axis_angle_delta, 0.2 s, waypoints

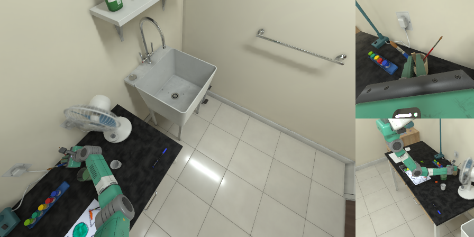R -46 630 138, -59 71 -39, 77 64 0, 9. Base. Camera 251 33 869, 36 23 -91, 55 -84 0

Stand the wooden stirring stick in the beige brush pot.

position: -0.1 0.1 -2.4; rotation: -0.75 -0.62 -0.23 0.2; gripper: 0.0
base: 0.0 0.0 0.0
